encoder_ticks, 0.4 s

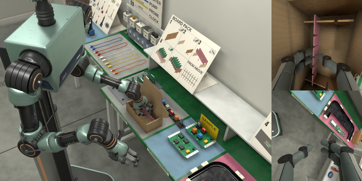R joints -10 6 131 13 -92 9, 440 -216 291, 47 15 -87, 89 -8 46, 20, tips 0 -19 145, 12 18 146, -12 18 146. L joints -15 3 91 -14 -61 53, 380 313 38, 27 25 -93, -63 -69 -37, 12, tips 0 11 146, 12 -18 148, -12 -17 147. Torso joints 909. Base. Camera 656 -916 1341, -20 72 -67, 96 26 0
1935,2112,3540,2195,997,2146,20,0,-19,145,12,18,146,-12,18,146,1880,2079,3081,1890,1355,2655,12,0,11,146,12,-18,148,-12,-17,147,909,0,0,2048

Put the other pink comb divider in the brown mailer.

1935,2112,3540,2196,998,2147,20,0,-20,145,12,18,146,-12,18,146,1873,2080,3113,1894,1330,2648,13,0,12,145,12,-18,147,-12,-18,148,909,0,0,2048
